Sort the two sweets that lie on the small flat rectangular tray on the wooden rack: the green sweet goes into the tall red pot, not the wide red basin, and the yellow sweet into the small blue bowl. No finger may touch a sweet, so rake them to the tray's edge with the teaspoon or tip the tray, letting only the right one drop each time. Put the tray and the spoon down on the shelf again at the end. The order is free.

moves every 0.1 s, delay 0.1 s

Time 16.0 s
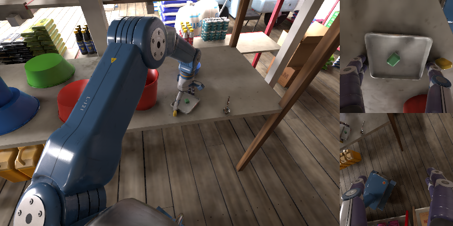C548 R642566272487589543597521487126t500425646i512574647m488574647e592511184 L515638397496600503443500418126t500575645i512426646m488426646e480537332

hold
hold
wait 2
Lt500497500i500503500m500503500
Lt500488500i500512500m500513500
Lt500488500i500512500
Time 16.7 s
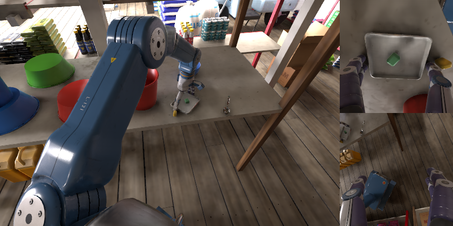C548 R642567272487589543597521487126t500425646i512574647m488574647e592511184 L515638397496600503443500418125t500572646i512429646m488431647e480537332

Lt500494501i500502501m500501501
Lt500495502i500502502m500503502
Lt500490504i500506503m500510504
Lt500488503i500511503m500514503
Lt500488502i500512502
Lt500488502i500511502
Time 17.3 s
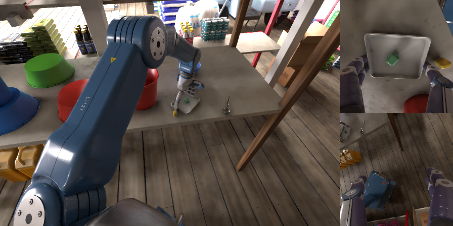C548 R642567272487589543597521487126t500425646i512574647m488574647e592511184 L515637397496600503443500418116t500566646i512434647m488434647e480536332

hold
L498500498500500501500t500487502m500513502
hold
L498498498
L497495498500500501500
L497487498501500502500
L497479499501500502500
